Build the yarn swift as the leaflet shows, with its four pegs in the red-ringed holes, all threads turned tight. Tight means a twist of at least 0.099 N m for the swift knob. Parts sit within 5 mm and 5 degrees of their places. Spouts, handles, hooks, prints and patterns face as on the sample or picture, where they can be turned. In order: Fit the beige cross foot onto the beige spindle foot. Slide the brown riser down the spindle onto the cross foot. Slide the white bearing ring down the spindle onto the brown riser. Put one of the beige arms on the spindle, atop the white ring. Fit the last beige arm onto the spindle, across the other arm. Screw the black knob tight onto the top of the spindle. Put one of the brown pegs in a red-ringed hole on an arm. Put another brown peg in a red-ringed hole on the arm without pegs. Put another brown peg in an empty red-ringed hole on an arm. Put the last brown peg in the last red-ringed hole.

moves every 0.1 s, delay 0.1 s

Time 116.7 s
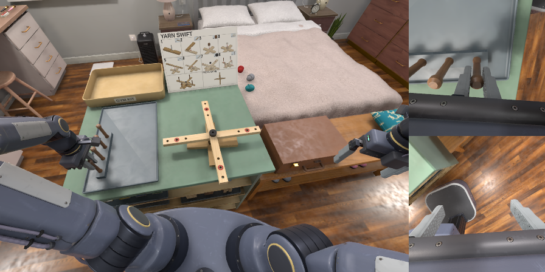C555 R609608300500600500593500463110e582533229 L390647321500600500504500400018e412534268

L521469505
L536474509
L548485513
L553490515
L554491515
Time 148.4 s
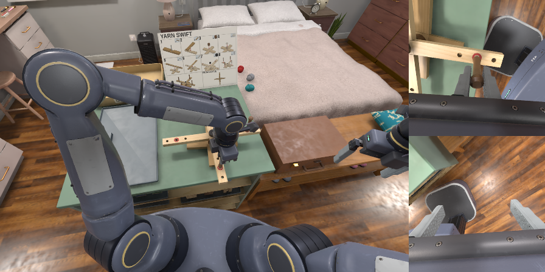C555 R609608300500600500593500463110e582533228 L514633319500600501523501403018e446539305

L500508496506500501500
L500509496505500500500
L499509497504500500500e504501502
L499508498
hold
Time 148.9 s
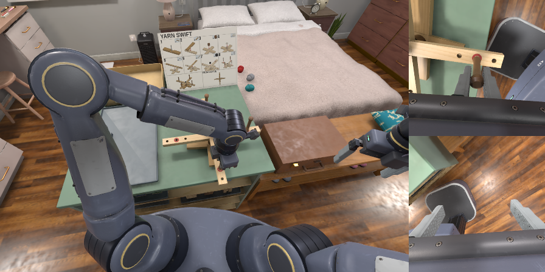C555 R609609300500600500593500463110e582532229 L514637317499600509523509403018e448539305

hold
hold
L498503499
L498505500
L498507500
L499508500
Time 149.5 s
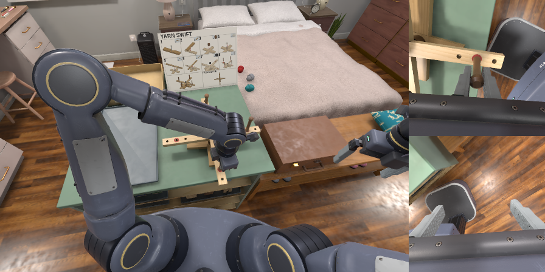C555 R609609300500600500593500463110e582533229 L514639318499600509523509403018e449539305

L499508500
L499508500
L498508500
L499499499
hold
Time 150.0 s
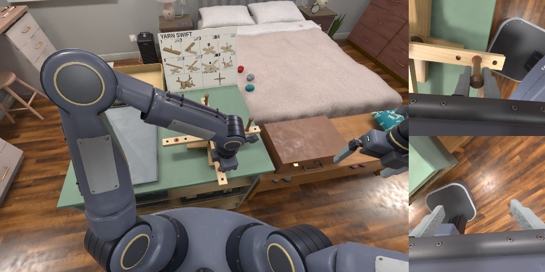C555 R609609300500600500593500463110e582533229 L515640318499600509523509403018e450540306

hold
hold
hold
hold
L498498501497500500500
L497495502495500499500
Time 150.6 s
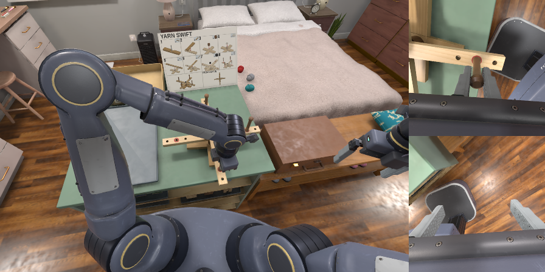C555 R609609300500600500593500463110e582532229 L514639318499600508523508403018e449540306

L497493502494500499500
L498492502495500499520
L499495501
L499498500499500500500
hold
